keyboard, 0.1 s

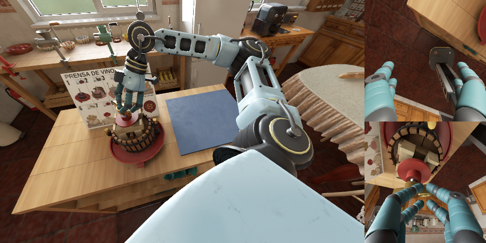R -194 305 297, -41 85 -33, 64 1 -76, 3, tips 19 -10 131, 19 9 131, -19 10 131, -19 -10 131. L -412 240 -91, 0 100 0, 72 0 69, 112, tips 19 66 131, 19 -66 131, -19 -66 131, -19 66 131. Base. Head -44 52. Camera 585, 0 79 61, 100 0 0

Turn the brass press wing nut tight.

R> a13 s6 z3
